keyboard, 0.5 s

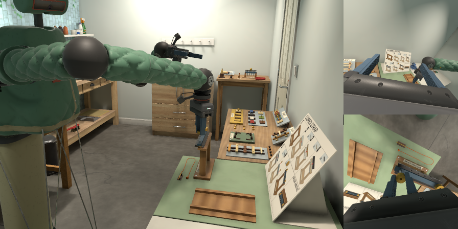R 118 393 1146, 0 100 0, -40 0 92, 23. L 102 120 1476, 73 7 -68, -66 -16 -73, 110. Base. Camera 597, 0 27 96, 100 -1 0

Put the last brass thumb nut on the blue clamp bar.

R> f13 s1 x23
